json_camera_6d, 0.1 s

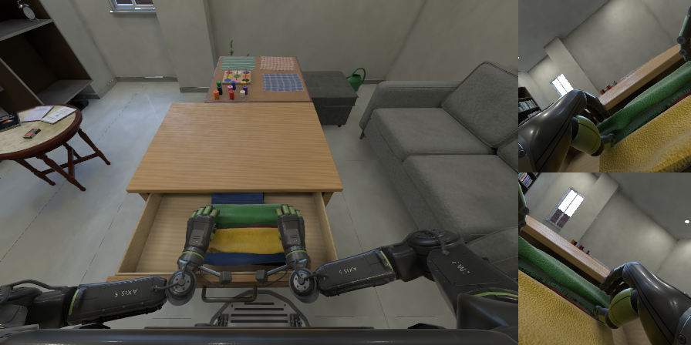R 69 155 644, -10 -9 99, -6 -99 -10, 28, tips 15 25 124, 21 68 125, 4 68 125, -12 69 122, -28 70 109. L -147 158 639, 9 -8 99, -7 99 8, 28, tips 15 -25 124, 21 -68 125, 4 -69 125, -13 -69 122, -28 -71 109. Base. Head 0 50. Camera 1332, 0 -64 -77
{"right": {"position": [0.069, 0.155, 0.644], "rotation": [-0.993, 0.069, -0.098, -0.059, -0.993, -0.099], "gripper": 0.028, "thumb": [0.015, 0.025, 0.124], "index": [0.021, 0.068, 0.125], "middle": [0.004, 0.068, 0.125], "ring": [-0.012, 0.069, 0.122], "little": [-0.028, 0.070, 0.109]}, "left": {"position": [-0.147, 0.158, 0.639], "rotation": [0.994, 0.074, -0.081, -0.068, 0.994, 0.081], "gripper": 0.028, "thumb": [0.015, -0.025, 0.124], "index": [0.021, -0.068, 0.125], "middle": [0.004, -0.069, 0.125], "ring": [-0.013, -0.069, 0.122], "little": [-0.028, -0.071, 0.109]}, "base": [0.000, 0.000, 0.000], "head": [0.000, 0.873]}

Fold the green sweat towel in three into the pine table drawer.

{"right": {"position": [0.069, 0.154, 0.641], "rotation": [-0.993, 0.071, -0.094, -0.062, -0.994, -0.094], "gripper": 0.028, "thumb": [0.015, 0.025, 0.124], "index": [0.021, 0.069, 0.126], "middle": [0.004, 0.069, 0.125], "ring": [-0.012, 0.069, 0.122], "little": [-0.028, 0.070, 0.110]}, "left": {"position": [-0.147, 0.158, 0.637], "rotation": [0.994, 0.074, -0.081, -0.068, 0.995, 0.077], "gripper": 0.028, "thumb": [0.015, -0.025, 0.124], "index": [0.021, -0.068, 0.126], "middle": [0.004, -0.069, 0.125], "ring": [-0.013, -0.069, 0.122], "little": [-0.028, -0.071, 0.109]}, "base": [0.000, 0.000, 0.000], "head": [0.000, 0.873]}
